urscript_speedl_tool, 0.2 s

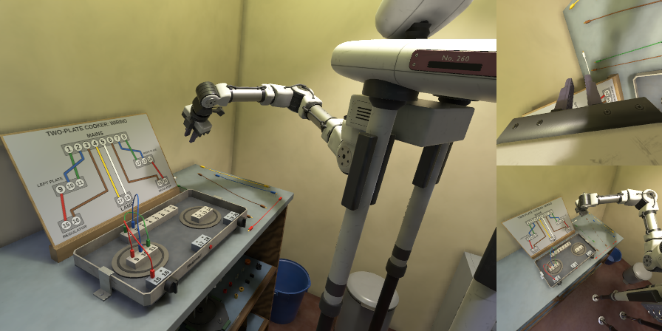R -197 296 1052, -34 79 51, 67 59 -46, 22. Base. Camera 539, 3 35 94, 100 -9 0

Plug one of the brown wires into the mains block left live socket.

speedl(in_tool([0.172, -0.032, 0.095, 0.13, -0.04, -1.04]), a=5)
rq_move(203)
set_base([0.000, 0.000, 0.00])
